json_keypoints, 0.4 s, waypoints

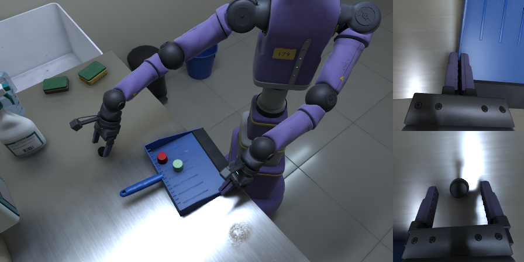R 348 -568 36, 37 -34 -87, -68 -74 0, 58. L 445 -168 23, 37 -50 -78, -80 -60 0, 3. Camera 831 -200 843, -58 -7 -81, -12 99 0
{"right": {"points": [304.0, -527.8, 139.9, 374.8, -539.6, 36.2, 322.1, -596.8, 35.9]}, "left": {"points": [399.9, -107.4, 117.0, 435.6, -174.3, 23.3, 453.7, -160.8, 23.2]}}

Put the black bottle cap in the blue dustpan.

{"right": {"points": [304.1, -528.3, 123.5, 361.2, -554.3, 19.5, 335.7, -582.1, 19.3]}, "left": {"points": [399.8, -107.5, 117.3, 436.5, -173.5, 23.4, 452.4, -161.5, 23.3]}}
